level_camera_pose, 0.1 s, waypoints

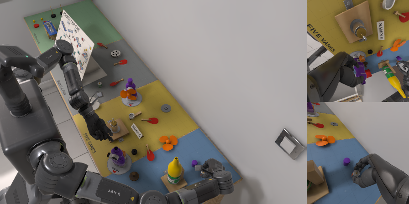R 234 1139 528, -29 95 12, 37 0 93, 18, tips 15 30 124, 24 63 125, 7 63 125, -10 41 64, -21 39 58. L -196 1043 659, 73 6 -68, 8 -100 0, 17, tips 15 -24 125, 15 -70 126, 6 -43 74, -10 -40 66, -21 -39 59. Base. Camera 1168, 0 77 64, 100 0 0
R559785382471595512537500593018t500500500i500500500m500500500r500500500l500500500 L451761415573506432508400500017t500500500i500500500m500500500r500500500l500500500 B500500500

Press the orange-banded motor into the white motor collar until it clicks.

R559780382471595512536499593003t501513496i499495499m499495497r500500497l501501496 L451761415573506432508400500018i499500499m500500499r500500499
